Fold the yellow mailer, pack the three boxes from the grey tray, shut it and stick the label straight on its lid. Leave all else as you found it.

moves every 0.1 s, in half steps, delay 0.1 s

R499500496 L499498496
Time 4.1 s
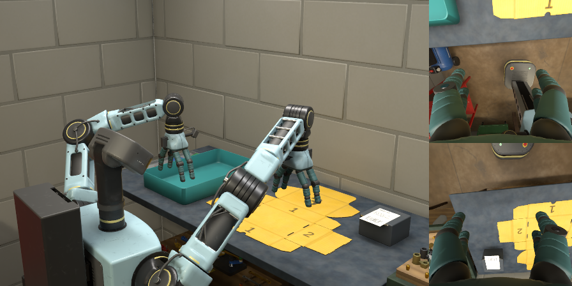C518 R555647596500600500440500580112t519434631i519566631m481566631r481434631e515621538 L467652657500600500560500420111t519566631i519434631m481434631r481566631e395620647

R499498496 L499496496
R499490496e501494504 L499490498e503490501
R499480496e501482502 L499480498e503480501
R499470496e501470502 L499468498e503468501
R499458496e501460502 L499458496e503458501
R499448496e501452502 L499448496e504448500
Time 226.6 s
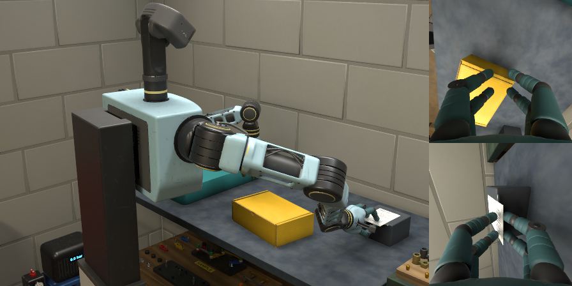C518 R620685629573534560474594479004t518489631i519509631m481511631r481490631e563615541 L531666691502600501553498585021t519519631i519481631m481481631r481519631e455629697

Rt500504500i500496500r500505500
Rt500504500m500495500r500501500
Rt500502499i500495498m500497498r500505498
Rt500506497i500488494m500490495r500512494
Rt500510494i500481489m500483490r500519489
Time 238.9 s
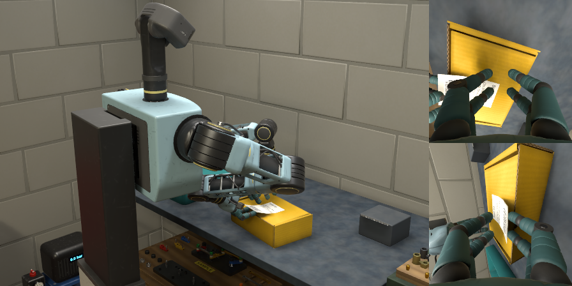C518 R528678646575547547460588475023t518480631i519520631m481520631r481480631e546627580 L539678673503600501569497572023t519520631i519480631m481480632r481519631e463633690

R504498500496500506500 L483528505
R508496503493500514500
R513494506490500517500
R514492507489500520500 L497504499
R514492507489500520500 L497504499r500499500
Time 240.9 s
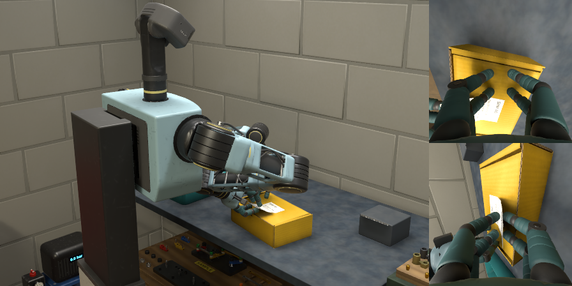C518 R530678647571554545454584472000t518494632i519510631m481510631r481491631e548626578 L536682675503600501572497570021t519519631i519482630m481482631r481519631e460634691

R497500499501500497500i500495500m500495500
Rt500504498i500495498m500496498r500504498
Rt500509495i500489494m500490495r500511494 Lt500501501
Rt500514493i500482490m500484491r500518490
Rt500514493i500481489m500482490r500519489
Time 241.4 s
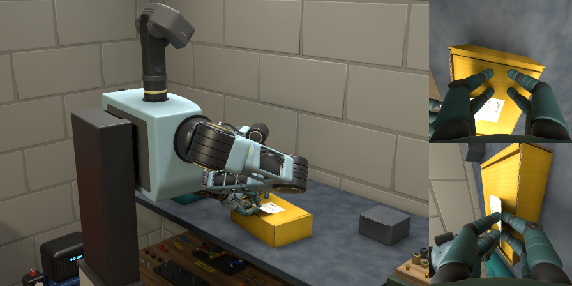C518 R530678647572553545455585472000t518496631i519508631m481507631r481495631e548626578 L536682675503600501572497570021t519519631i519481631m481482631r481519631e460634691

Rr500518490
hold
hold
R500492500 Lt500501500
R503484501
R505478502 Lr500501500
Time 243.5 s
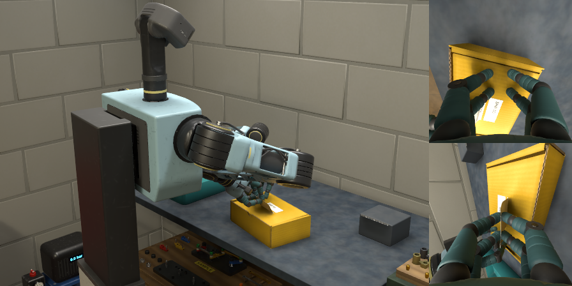C518 R533671649564567538443574466000t518497631i519507631m481506630r481496630e552621576 L536682675502600502572497570021t519519631i519481631m481482631r481518631e460634691

R516480507484500530500
R513482506486500525500 Li500500499
R508484503490500517500 Lr500504500
R506486504492500512500 L500510500t500503500
R503490501 Li500500501
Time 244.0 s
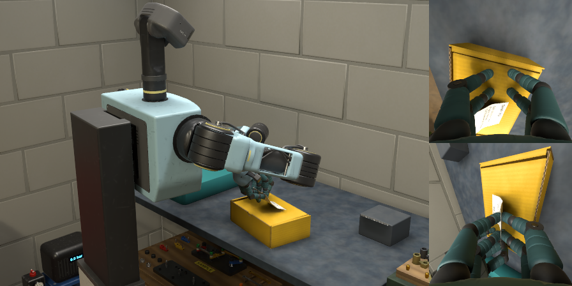C518 R536668651550581530430559459000t518497631i519507631m481506630r481496631e554619574 L536682675503600502572497570022t519519631i519481630m481482631r481520631e460634691

R500494500498500505500 Li500500501r500503501
Lt500502500r500502500
R500498500 Lt500497500i500505499m500505499r500495499
Lt500493498i500510497m500510497r500489497
Lt500490497i500515495m500515495r500484495
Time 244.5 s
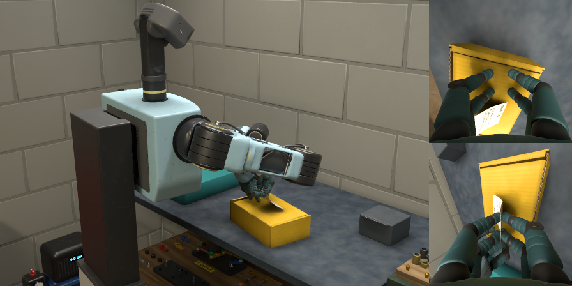C518 R536667651548583529429556458000t518497631i519507631m481506630r481496631e554619573 L536682675502600502572497570021t519519630i519482631m481483630r481519630e461634690

R500498500501500497500t501516490i500475484m500476485 L497508499t500489497i500514495m500514495r500486495
R495490498507498486500t501515492i500476486m500478487r500522486 Lt500490497i500512495m500511495r500488495
R495482498514498475500t500514492i500478487m500480488r500521487 L494502496t500492498i500508497m500509497r500491497
R495482498519498467500t500514493i500479488m500481489r500520488 L497486499t500494499i500507498m500509497r500491497
R498490501522498463500t500513493i500480489r500519489 L500468504r500491497
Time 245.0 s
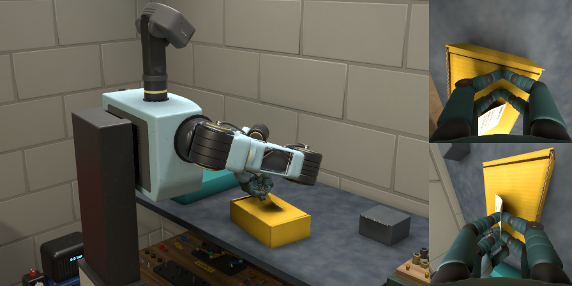C518 R536666651554578533434563460000t518496631i519507631m481506630r481495631e554618575 L536683675502600502572497570000t519508627i519496626m481495627r481507627e460634691

R499500503524498462500 L508454514500490500500t500494498i500508497m500510496r500490496
R501508504525498462500i500481489m500482490r500518489 L514448524500482500500t500502503i500496504m500497504r500503504
R501514504525498462500t500512494i500481490r500518490 L520448533500472500500t500501503i500497504m500498503
R501516504522498463500 L521454535497468499500m500499503r500501503
R501512502516498474500 L515468526499476498500t500497501i500501502m500503501r500497501
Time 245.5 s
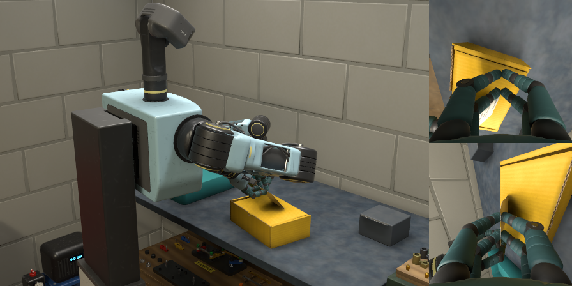C518 R537666652571554544454584472000t518496631i519507631m481506630r481495631e552619578 L539674680502600501564498577000t519509631i519493630m481493630r481509631e463631692

L508482514500486500500t500495500i500503500r500495500
R499502498504500494500 L501492504t500498499m500503499r500497499
Lt500493497i500511495m500511495r500489495
Ri500482490m500483491 Lt500495497i500509496m500509496r500492496
Lt500496499i500506498m500506498r500494498
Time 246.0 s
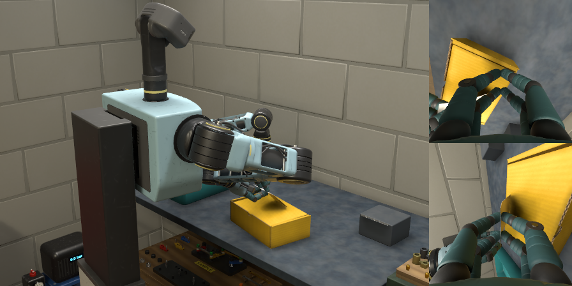C518 R537667653576545547462589476000t518496631i519507631m481506630r481495631e551620579 L540671682502600501557498582000t519507631i519494631m481495631r481507631e464630692

Lr500494498
Lt500497499i500505498r500495498
L499500496
Lm500505497
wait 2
Lt500497499i500505498
Lm500505498
R499498496 L501500497t500498499i500504498
L500500496r500496498
hold
Lm500505498
Li500504498
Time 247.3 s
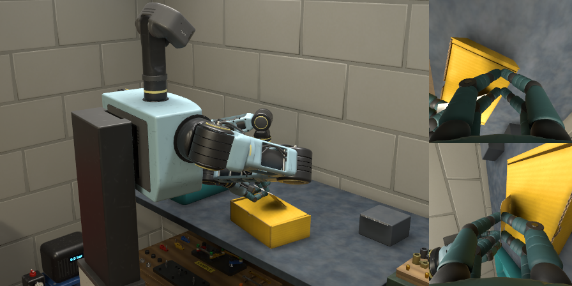C518 R537667653576545547462589476000t518496631i519507631m481506630r481495631e551620579 L540671682502600501557498582000t519507631i519494631m481494631r481507631e464630691

Lm500504498
hold
R501500497
R506502500500498500500 Lr500496498
R508508499498496501500
R504514499
R495522493499498503500 L506500487
R485528491499500503500 L527502455
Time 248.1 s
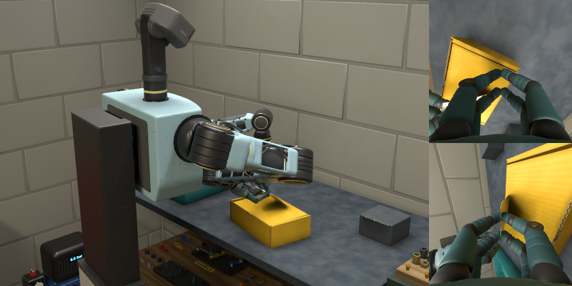C518 R538670653574546548461589475000t518496631i519507631m481506630r481495631e551621578 L541671681502600501557498582000t519507631i519494631m481494631r481507631e465630691

R480532489498500505500 L548506420
R485534489 L561512400t500498499i500503498
R490532491 L558522399
R495524493499500503500 L541536421
L523546445r500497498
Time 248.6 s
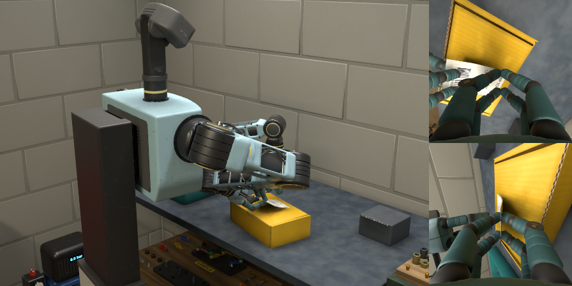C518 R535676651573548548459588474000t518496631i519507631m481506630r481495631e549624578 L551675665501600501557498582000t519507631i519494631m481494631r481507631e476630681

L508548473m500503498
R497500499 L502540488
L499526496
L499512496
Lt500496497i500508496m500508496r500492496
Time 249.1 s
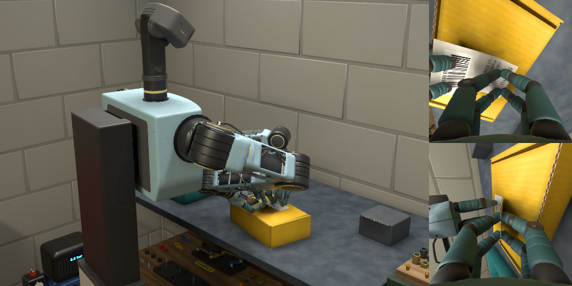C518 R535676651573549547459587473000t518496631i519507631m481506630r481495631e549624578 L552681662502600502557498582000t519507631i519494630m481494630r481507630e477632678

Lt500491495i500515492m500515492r500485492
Lt500488494i500519490m500519490r500481490
Li500518491
hold
Rt500510495i500483491m500484491r500516491 Lt500499502i500500502m500500502r500499502
Rt500505498i500492497m500493497r500508497
R499496498t500499500i500501500m500501500r500499500 Li500499501m500499501r500499501
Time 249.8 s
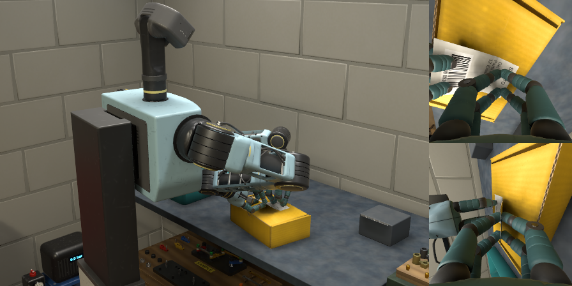C518 R535676651573549547459587473000t518496631i519507631m481507630r481495631e549624578 L552681661502600501557498582000t519506631i519494631m481494631r481507631e477632678

R500494500t500497500i500503500m500503500r500497500 Lt499495497i500508496m500509496r500492496
R502490499t500496500i500505500m500504500r500495500 Lt499490495i500516492m500517492r500484492
R502488499t500486500i500513500m500513500r500487500 Lt500487493i500521489m500521489r500479489
R502488499t500481500i500521499m500518500r500482500 Lr500480489
R500488500i500521498r500485500
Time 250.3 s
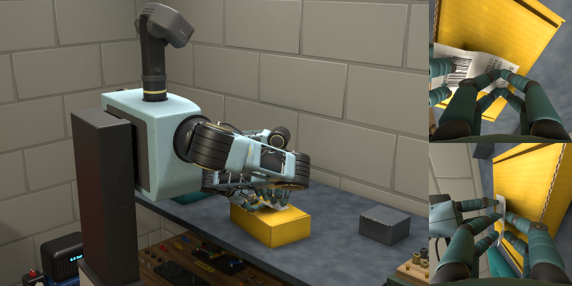C518 R535675651573549548459587473020t518483631i519519632m481518631r481484631e550623578 L552681661502600501557498582000t519505630i519495631m481495631r481506631e477632678

R499488498i500517498m500509500 Lt500488494
R494488496i500510498
R491490493m500501500
R490492491i500502499
Ri500500499 L498508501502500499500
